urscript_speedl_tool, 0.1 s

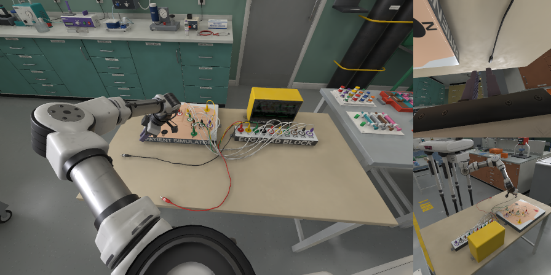R -286 552 511, -66 75 -8, 14 2 -99, 17. Base. Camera 1465, 0 74 68, 100 0 0

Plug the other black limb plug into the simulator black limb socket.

speedl(in_tool([0.029, 0.103, 0.128, 0.46, -0.57, 0.35]), a=5)
rq_move(216)
set_base([0.000, 0.000, 0.00])
